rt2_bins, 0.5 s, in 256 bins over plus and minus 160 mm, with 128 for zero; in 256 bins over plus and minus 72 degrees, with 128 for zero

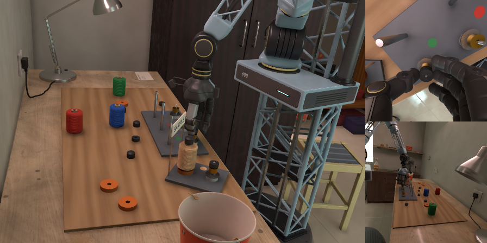R 477 70 82, 1 1 -100, -78 -62 -1, 22, tips 0 -23 175, 30 18 177, 0 22 178, -30 17 177. Camera 1171 1009 623, -52 -75 -41, -85 52 11

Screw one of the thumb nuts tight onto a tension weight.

0 128 128 128 128 128 43 218 128 122 130 128 129 128 128 134 129 128 128 128
